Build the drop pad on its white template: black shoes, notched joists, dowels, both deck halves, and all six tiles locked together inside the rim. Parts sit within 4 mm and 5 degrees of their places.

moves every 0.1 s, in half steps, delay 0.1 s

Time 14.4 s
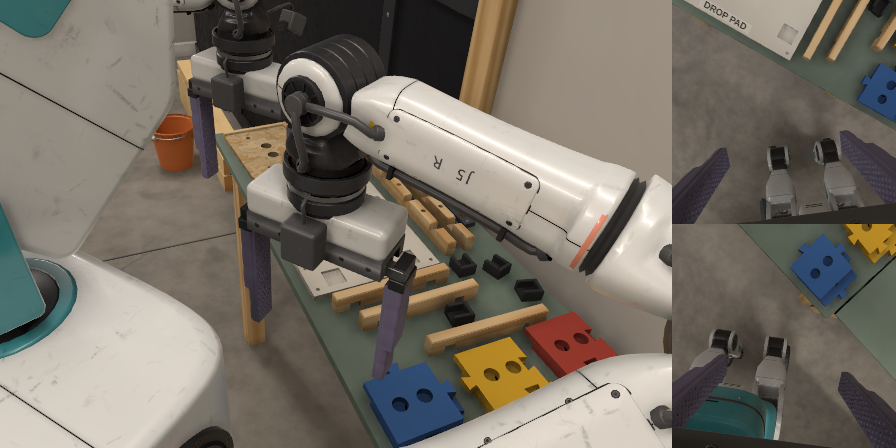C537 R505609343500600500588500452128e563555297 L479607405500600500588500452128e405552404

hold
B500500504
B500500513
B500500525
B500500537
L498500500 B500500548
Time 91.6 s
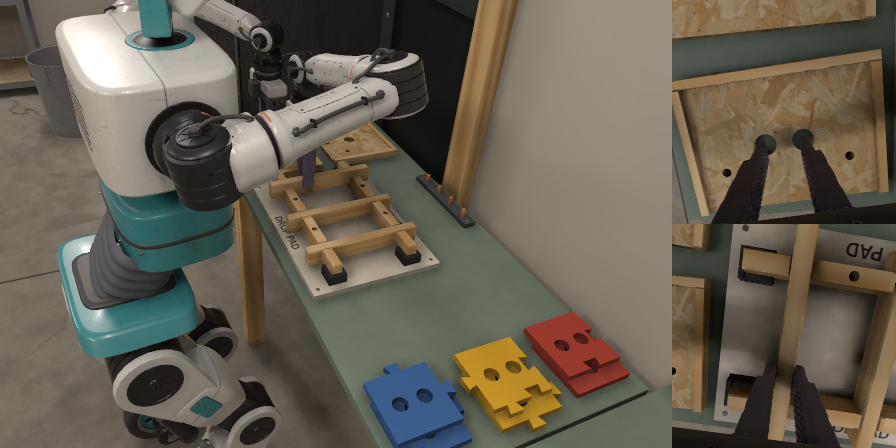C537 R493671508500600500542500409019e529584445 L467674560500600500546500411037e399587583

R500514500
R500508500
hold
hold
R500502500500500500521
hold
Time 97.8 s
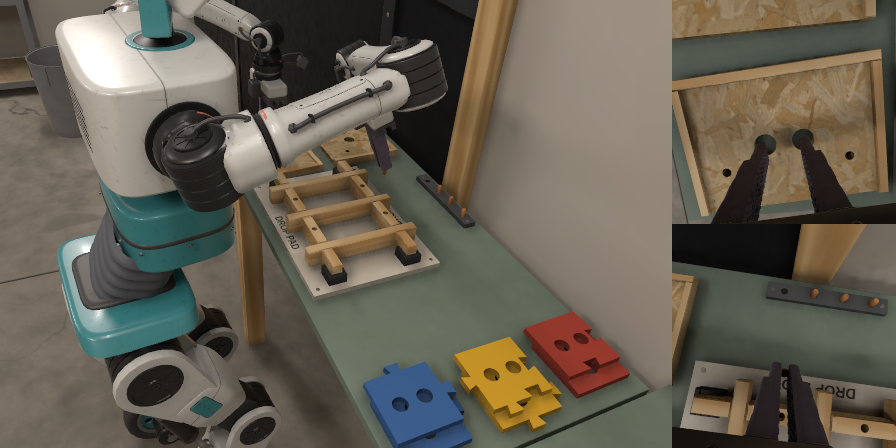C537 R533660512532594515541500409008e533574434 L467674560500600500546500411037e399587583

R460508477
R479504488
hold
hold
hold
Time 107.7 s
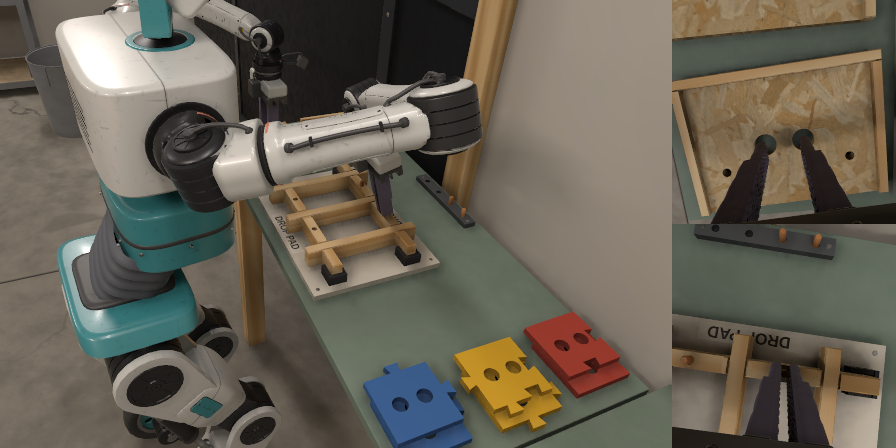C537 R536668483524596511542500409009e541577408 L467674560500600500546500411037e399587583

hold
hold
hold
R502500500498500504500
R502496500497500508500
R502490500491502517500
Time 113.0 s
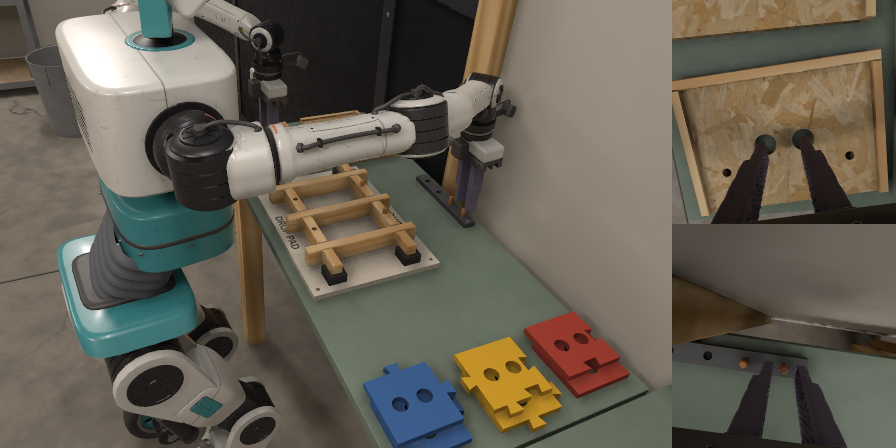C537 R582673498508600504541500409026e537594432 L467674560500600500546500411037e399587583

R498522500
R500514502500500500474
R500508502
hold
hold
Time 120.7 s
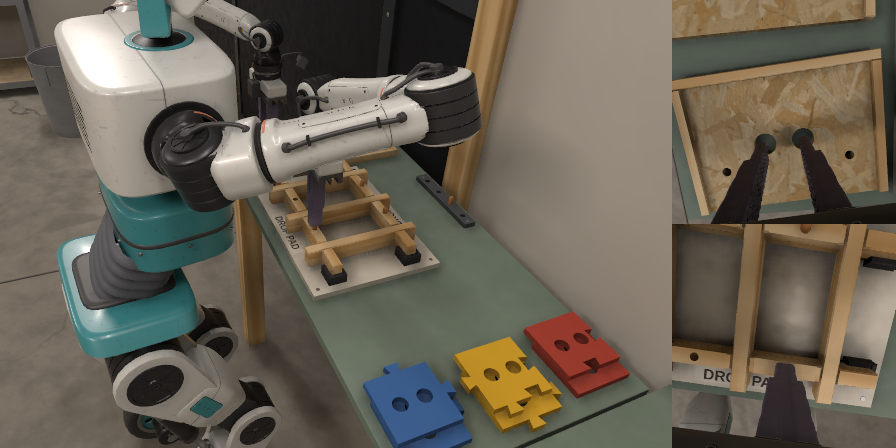C537 R500666467500600500541500409000e540574408 L467674560500600500546500411037e399587583

hold
R500526498
R500512498
R500506498
R500504498
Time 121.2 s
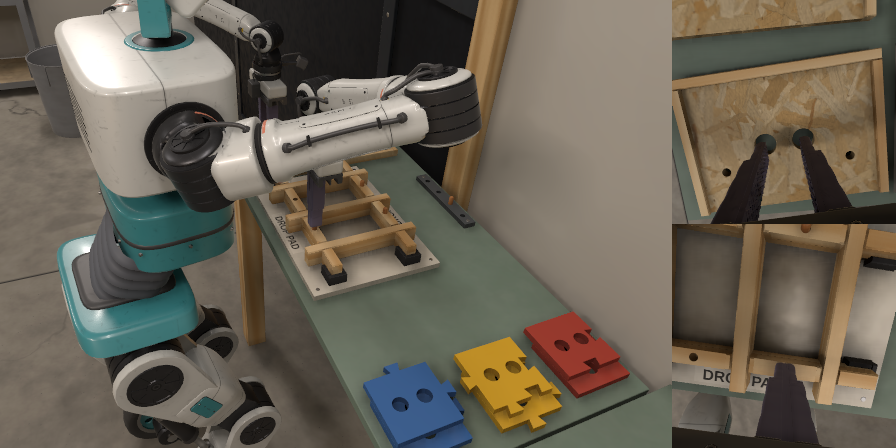C537 R500666467500600500541500409000e540574408 L467674560500600500546500411037e399587583

hold
hold
hold
R500496498
R502484500
R511464507502500498500
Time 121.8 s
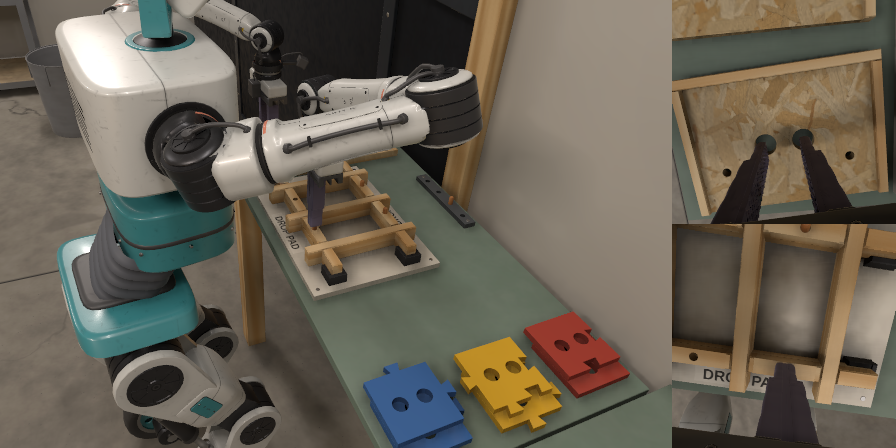C537 R500665466500600500541500409000e540574407 L467674560500600500546500411037e399587583

R523450514502500498526e491470487
R546458526502500496500
R568476538501500494500
R582492547503500494500
R593504554505500492500
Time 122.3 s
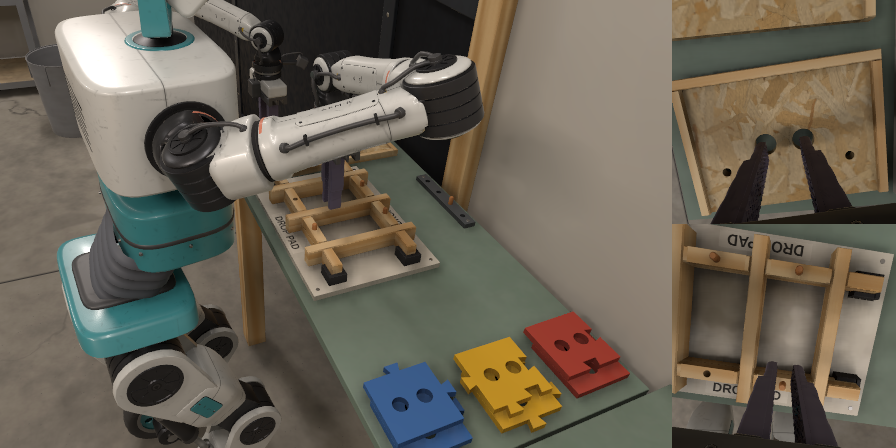C537 R512656473503600502541500409026e539571405 L467674560500600500546500411037e399587583

R597516556503500490500e502512524
R597522556503500490500e501512532
R597524556505500490500
R599524557507500489500
R599524557505500490500
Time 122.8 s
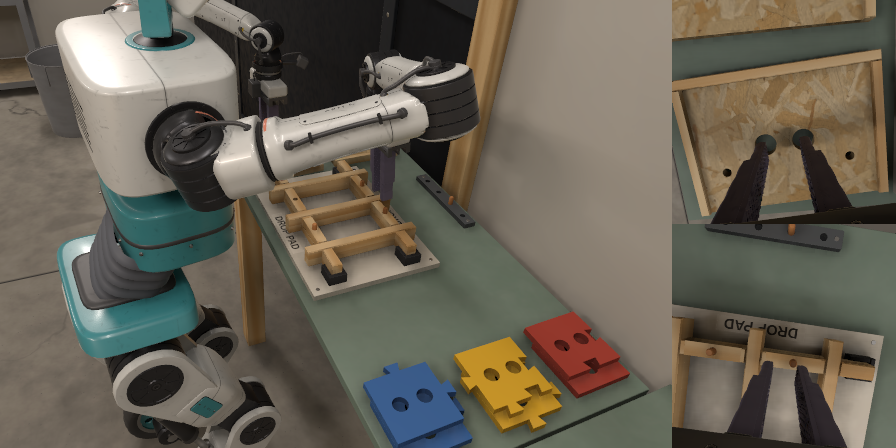C537 R539661488511599505541500409026e540576413 L467674560500600500546500411037e399587583

R597524558505500490500
R597524558505500490500
R595524556505500490500
R587524553505500490500
R574522546505500490500
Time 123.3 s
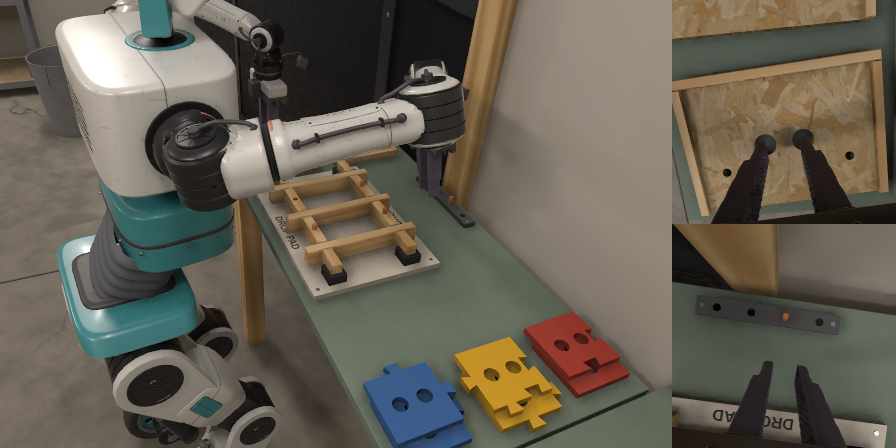C537 R566667503519598508541500409026e538586427 L467674560500600500546500411037e399587583

R553516533505500492500
R532510519
R515506511
hold
hold
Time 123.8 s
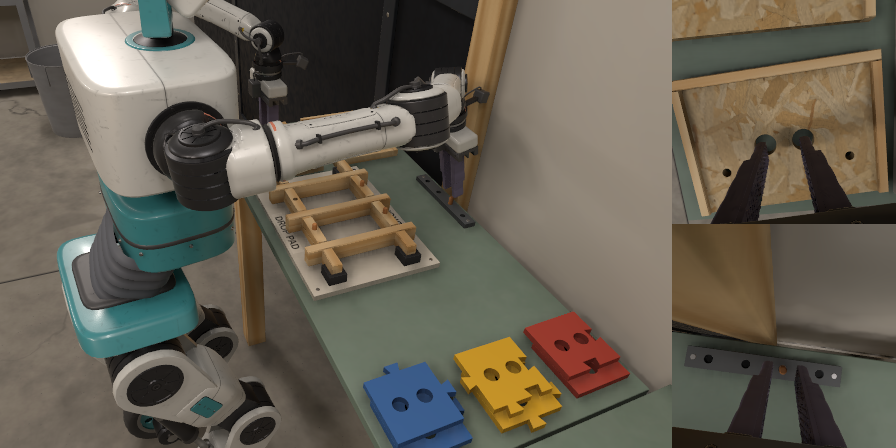C537 R577670509523597510541500409026e537590433 L467674560500600500546500411037e399587583

hold
R502506498
R502512498
R500520498
R500524500
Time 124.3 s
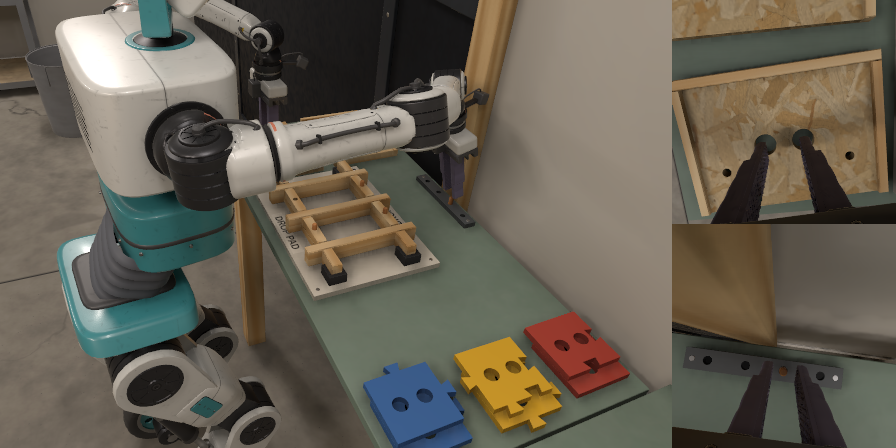C537 R577672509523597511541500409026e537592433 L467674560500600500546500411037e399587583

R500520500
R500514500500500498474
R500508500
hold
hold
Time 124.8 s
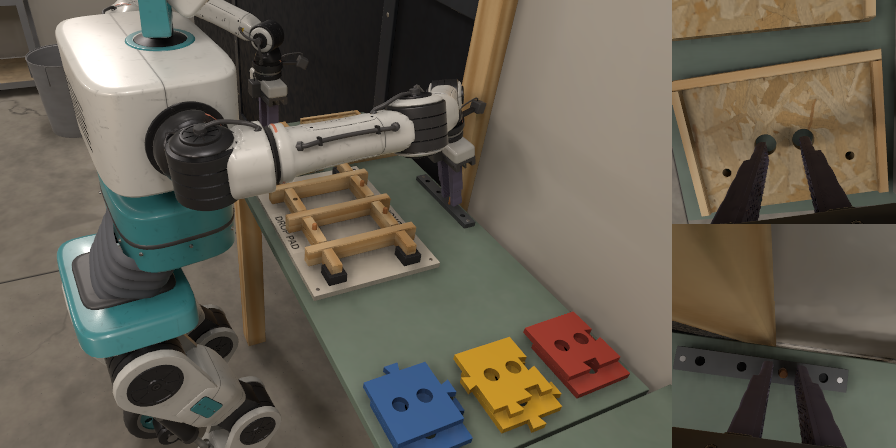C537 R577676509524597510541500409026e537593433 L467674560500600500546500411037e399587583

hold
hold
R500498500
R500492500
R500480500
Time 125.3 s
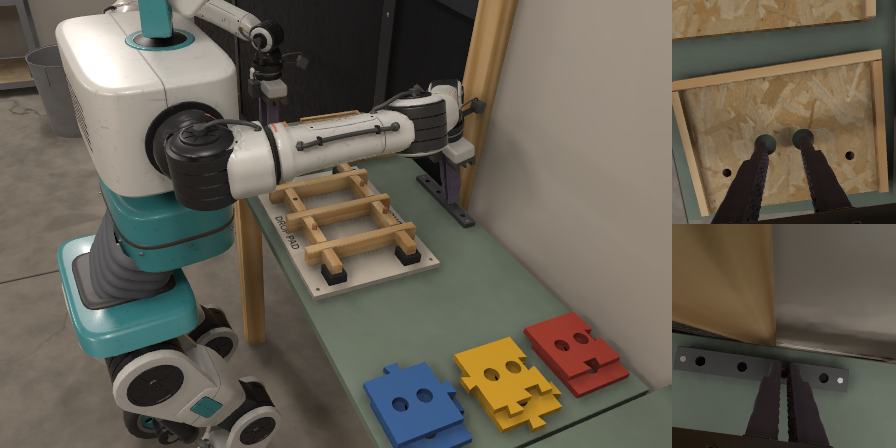C537 R577676509524597511541500409009e537593433 L467674560500600500546500411037e399587583

R500462500
R498448500e498464496
R488442497500502500500
R471444495500504500500
R447458489500508502500
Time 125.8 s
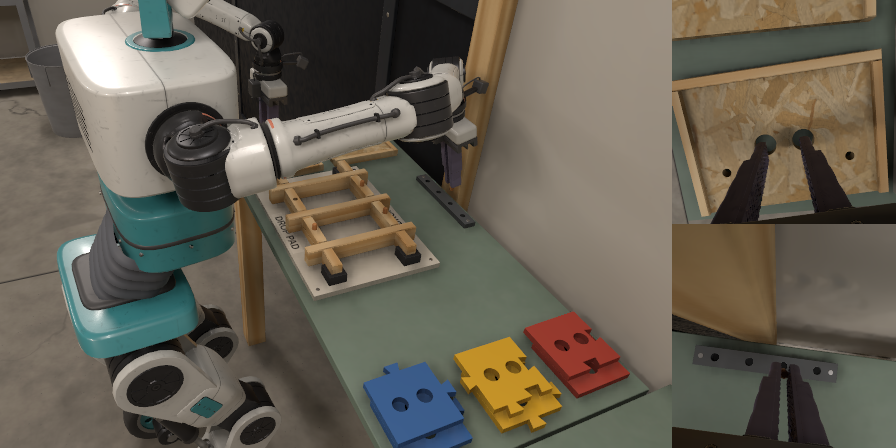C537 R574662509524596511539500408009e537584430 L467674560500600500546500411037e399587583

R424476483498514502500
R404490480498516500500
R394498477500518500500
R389504476500520502500
R387506476498520502500
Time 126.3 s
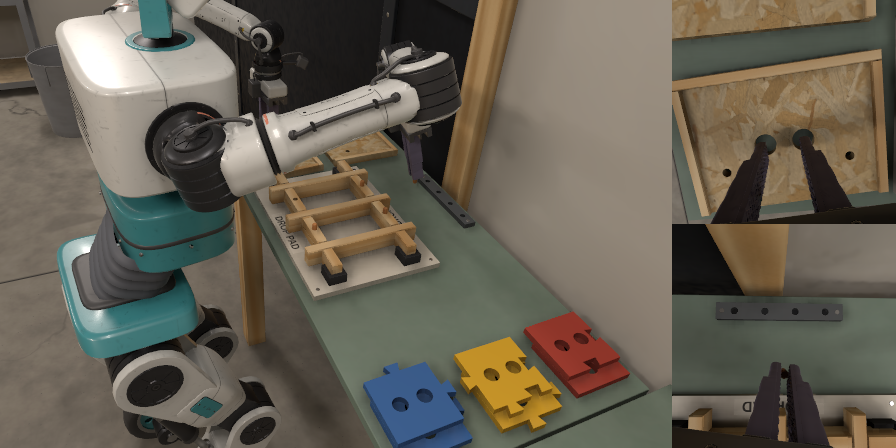C537 R547659503526596507524500403009e536575426 L467674560500600500546500411037e399587583

R386506478498518502500
R385506476500520502500
R387506476500520502500e479478532
R387506476498520502500e473478541
R388506478498520502500
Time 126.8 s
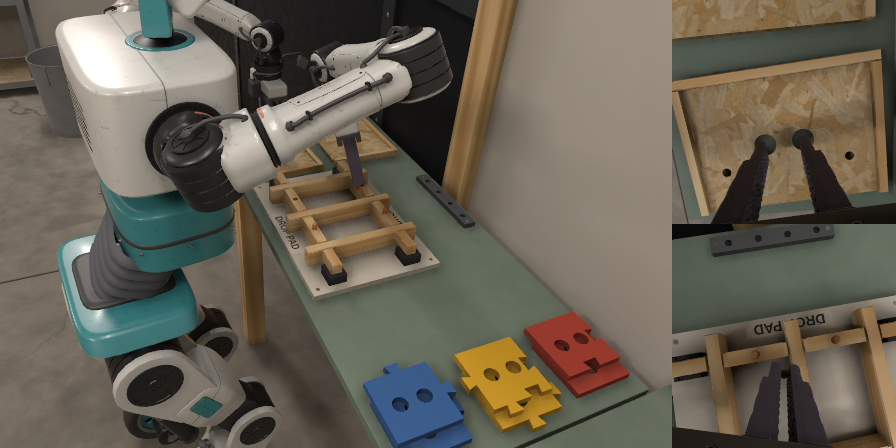C537 R516660497526596502506500400009e531569434 L467674560500600500546500411037e399587583

R390506478500518502500
R402506479500518500500
R416506481500516500500
R439504487500510502500
R463502493500506502500
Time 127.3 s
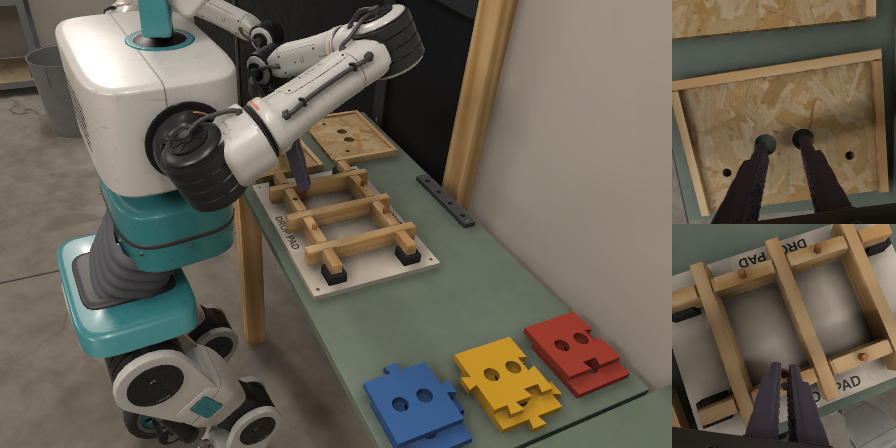C537 R491662492526596498491500400009e523567445 L467674560500600500546500411037e399587583

R484502497
hold
R500500500
hold
hold
R500506500
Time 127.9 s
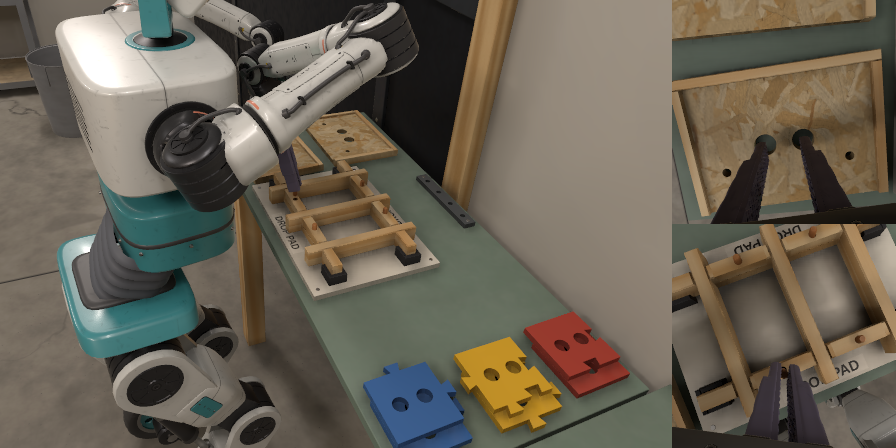C537 R489662491526597498490500400009e522567446 L467674560500600500546500411037e399587583

R502512500
R500516500
R500516500
R500516500
R500518500
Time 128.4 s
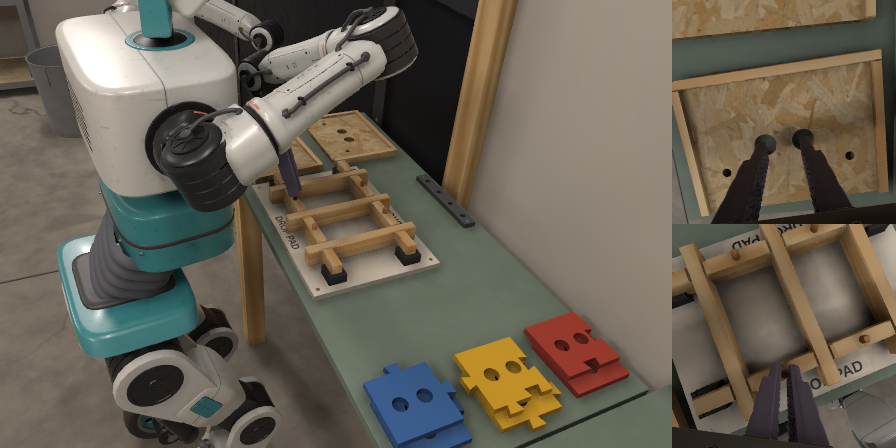C537 R489666491526596498490500400009e522569448 L467674560500600500546500411037e399587583

R500522500
R500526500
R500526500
R500522500
R500522500
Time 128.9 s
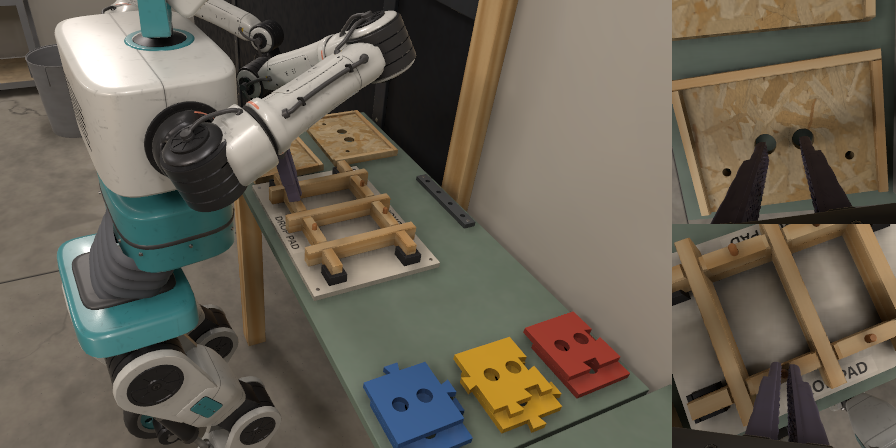C537 R489668491527596498490501401009e522571449 L467674560500600500546500411037e399587583

R500520500
R500512500
R500504500
R500502500
hold
hold
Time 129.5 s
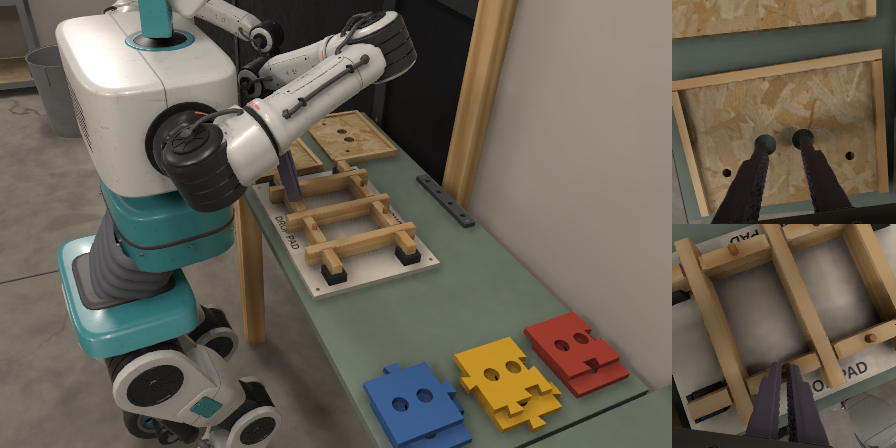C537 R489668491526597498490500400009e522571449 L467674560500600500546500411037e399587583

hold
R500502500500500500518
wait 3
R500502500
hold
L500502500
R500496500 L500510500
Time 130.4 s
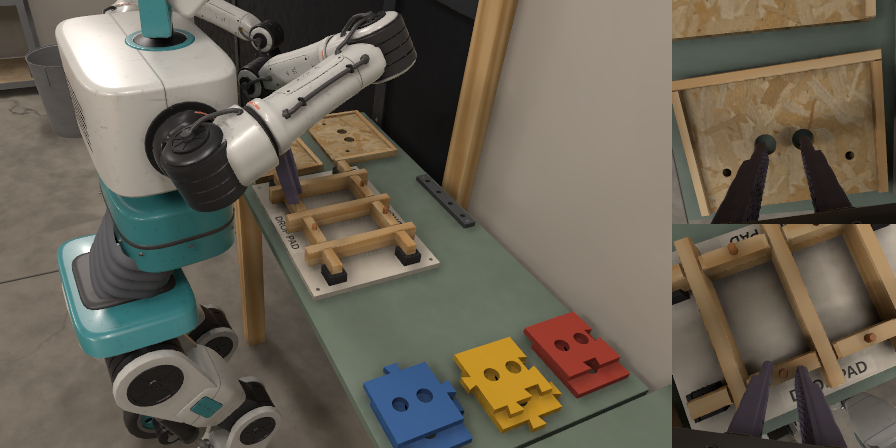C537 R489668491526597498490500400027e522571449 L467674560500600500546500411037e399587583

R502486498 L500518500
R509470491500504502500e506478479 L500524500500502498500
R520460478500508504507 L500528500
R536468459501512506500 L498526498500500500500
R555482439501518508500 L500520500500500500463
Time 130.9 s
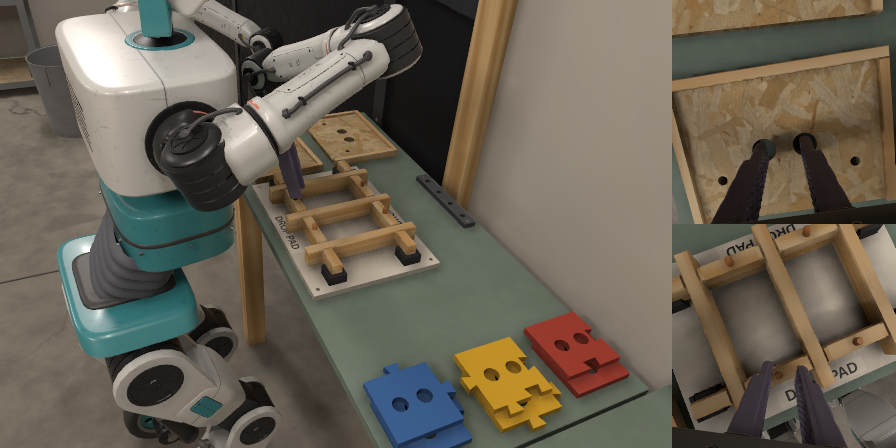C537 R492662488524597497486501401027e527566439 L467680560500600500545500411037e400589583

R570494424501524510500
R577500415501526512500 L500502500
R580508411503526512500e538512360
R580512411503528510500
R580512411503528510500
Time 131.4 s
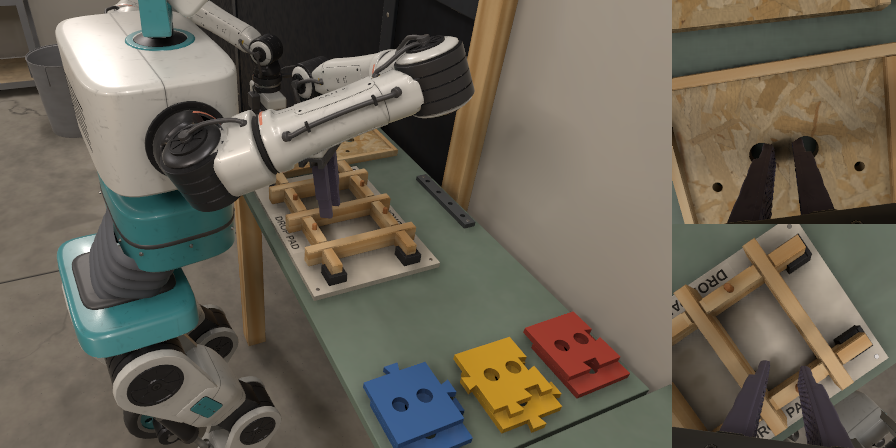C537 R512661465513599496464501407034e538569403 L467682560500600500545499411019e400589583

R580512411503528510500
R580512411505528510500
R580512411505528510500e468538370 L500498500
R580514409505528510500e458534383 L500490500
R582512410505528508500 L502476498500498502500
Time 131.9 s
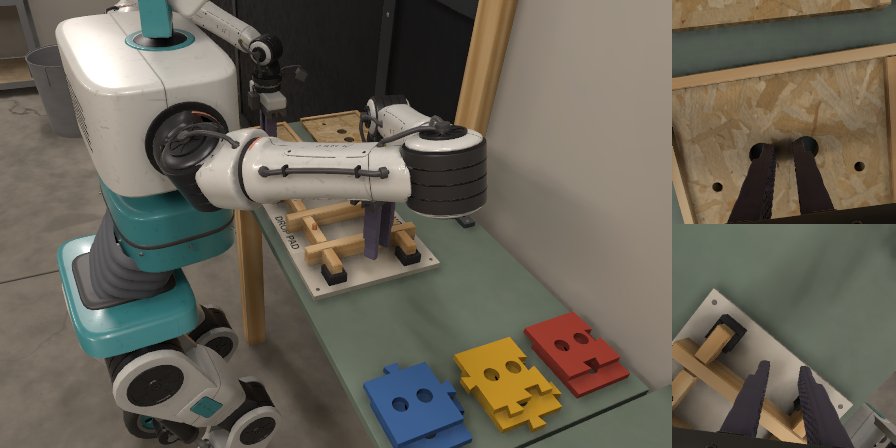C537 R534665440501600499440500420034e532580365 L467682560500600500545499411019e400589583

R582512410507528507500 L509452489500490500500
R582512410507528507500 L516432478502482500500
R582512410507526507500 L530424457502464500500
R582512410508526505500 L545430436500448500500
R582512408508528505500 L557448419498434500500e589454486
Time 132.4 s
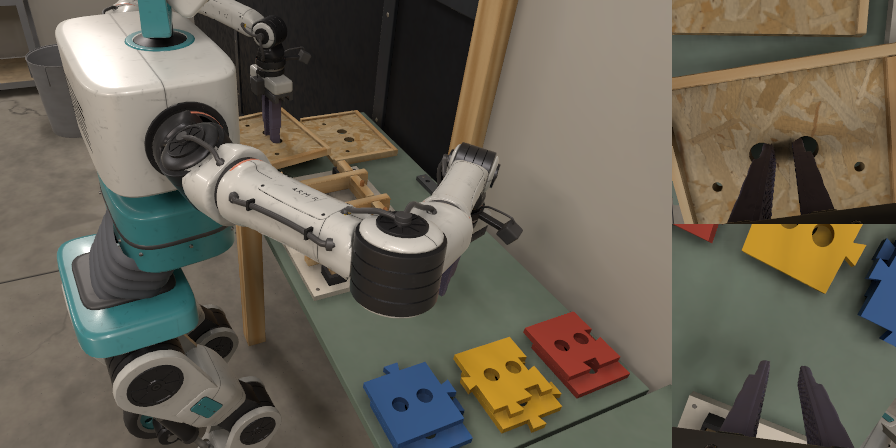C537 R556668415493599508421500438034e519591346 L472666553500600501564500423019e407582582

R580512411508528505500 L564468408498424500500e605456479
R573514421506524503500 L566486406500422498500e610464468
R562512432506522503500 L566500406500422498500
R544508452504516502500 L566506406498422498500
R526504474502508500500 L564510408498422498500
